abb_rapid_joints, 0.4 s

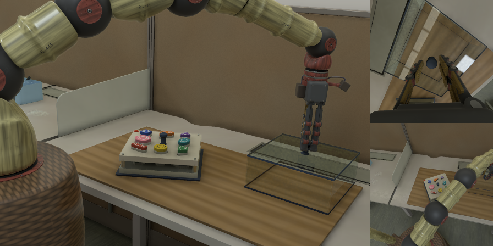R joints 12 56 13 43 0 68 -154, 828 -164 150, 0 0 -100, -62 -79 0, 46. Torso joints 201. Base. Camera -144 -891 564, 57 76 -31, 81 -58 4
MoveAbsJ [11.7,55.9,12.7,43.3,0.0,67.8,-153.5], vmax, fine, tool0;
g_MoveTo 45.7;
Set_torso [200.8];
Set_base [0.0,0.0,0.0];

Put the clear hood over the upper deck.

MoveAbsJ [11.7,56.1,12.8,43.3,0.0,67.6,-153.6], vmax, fine, tool0;
g_MoveTo 22.3;
Set_base [0.1,-0.1,0.0];
